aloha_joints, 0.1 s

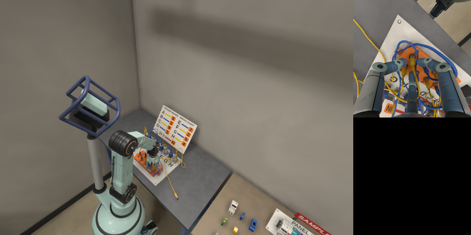R joints -13 -5 140 -3 37 -81, 258 62 86, 0 0 -100, -12 99 0, 28, tips 0 -22 147, 18 10 146, -20 12 147. Torso joints 262. Base. Camera -209 -497 1191, 60 48 -64, 67 -74 7
[-0.230, -0.095, 2.451, -0.059, 0.642, -1.421, 0.20, 0.000, -0.022, 0.147, 0.018, 0.010, 0.146, -0.020, 0.012, 0.147, 0.262, 0.000, 0.000, 0.000]

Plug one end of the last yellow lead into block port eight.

[-0.229, -0.096, 2.451, -0.057, 0.643, -1.425, 0.19, 0.000, -0.022, 0.147, 0.019, 0.011, 0.146, -0.018, 0.011, 0.147, 0.262, 0.000, 0.000, 0.000]
